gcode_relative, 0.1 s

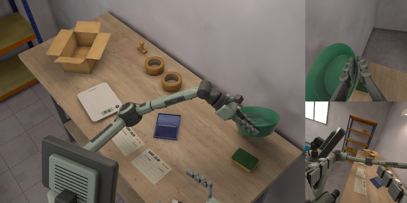R 382 -106 345, -37 93 -7, 92 38 8, 116. L 791 33 205, 53 -65 -54, -71 -69 12, 7. Camera 205 -487 1196, 23 62 -75, 91 -41 -6

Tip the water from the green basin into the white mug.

T2 G91 G1 X0.2 Y-1.8 Z0.6 A0.0 B0.0 C0.0 S0.0
